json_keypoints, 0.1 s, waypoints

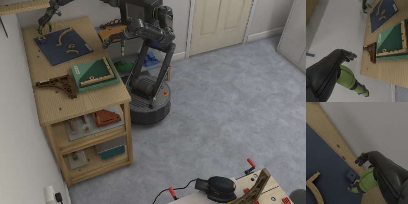R 418 -654 115, 9 -10 -99, 97 -22 11, 65, tips 15 6 125, 24 87 125, 6 87 126, -10 40 66, -21 39 59. L 612 194 361, 40 -13 -91, -1 99 -14, 96, tips 15 12 123, 21 -106 124, 4 -106 125, -13 -107 122, -28 -104 102. Base. Camera 1728 1132 1370, -61 -36 -71, -52 86 0
{"right": {"points": [407.4, -641.0, 234.3, 376.3, -643.9, 110.9, 459.0, -663.1, 120.0], "thumb": [14.7, 6.3, 124.7], "index": [24.1, 86.5, 125.1], "middle": [6.2, 86.6, 125.6], "ring": [-9.7, 39.9, 66.3], "little": [-21.2, 39.0, 59.3]}, "left": {"points": [563.5, 208.7, 470.2, 611.2, 251.0, 353.2, 612.2, 136.2, 369.5], "thumb": [15.0, 12.0, 123.1], "index": [21.1, -105.7, 124.2], "middle": [4.0, -106.2, 125.3], "ring": [-12.6, -106.9, 121.5], "little": [-28.2, -104.4, 102.2]}, "base": [0.0, 0.0, 0.000]}

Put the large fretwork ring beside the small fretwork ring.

{"right": {"points": [409.8, -697.6, 222.4, 370.7, -692.6, 101.3, 454.3, -709.3, 103.6], "thumb": [14.8, 6.3, 124.7], "index": [23.2, 86.9, 125.9], "middle": [6.2, 86.8, 125.7], "ring": [-9.7, 39.8, 66.3], "little": [-20.7, 39.1, 58.6]}, "left": {"points": [564.1, 209.6, 470.4, 611.0, 251.8, 353.0, 612.4, 137.0, 369.5]}, "base": [0.0, 0.1, 0.000]}
